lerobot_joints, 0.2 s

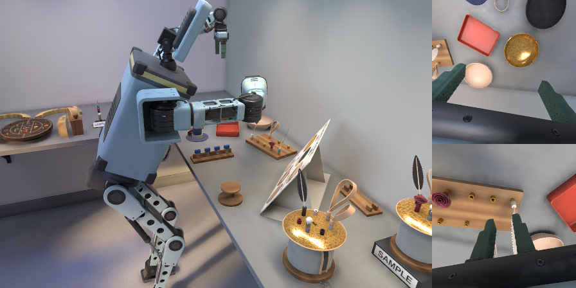R joints 115 1 -87 74 83 -81 31, 543 93 150, 14 16 -98, -68 73 2, 26. L joints 167 59 -112 83 113 -115 24, 455 438 421, 0 0 -100, 0 100 0, 110. Torso joints 411. Base. Camera -46 -1366 774, 23 87 -44, 97 -25 1
{"right_j1.pos": 115.3, "right_j2.pos": 0.7, "right_j3.pos": -86.9, "right_j4.pos": 74.0, "right_j5.pos": 83.0, "right_j6.pos": -81.2, "right_j7.pos": 31.0, "right_grip.pos": 24, "left_j1.pos": 167.3, "left_j2.pos": 58.9, "left_j3.pos": -112.5, "left_j4.pos": 82.7, "left_j5.pos": 112.9, "left_j6.pos": -115.0, "left_j7.pos": 23.9, "left_grip.pos": 100, "t1.pos": 411.1, "forward.pos": 0.0, "left.pos": 0.0, "turn_left.pos": 0.0}

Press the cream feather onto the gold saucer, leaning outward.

{"right_j1.pos": 111.2, "right_j2.pos": -3.1, "right_j3.pos": -89.1, "right_j4.pos": 69.4, "right_j5.pos": 79.6, "right_j6.pos": -77.5, "right_j7.pos": 30.6, "right_grip.pos": 24, "left_j1.pos": 167.4, "left_j2.pos": 58.9, "left_j3.pos": -112.4, "left_j4.pos": 82.7, "left_j5.pos": 113.0, "left_j6.pos": -115.1, "left_j7.pos": 23.9, "left_grip.pos": 100, "t1.pos": 410.7, "forward.pos": 0.0, "left.pos": 0.0, "turn_left.pos": 0.0}
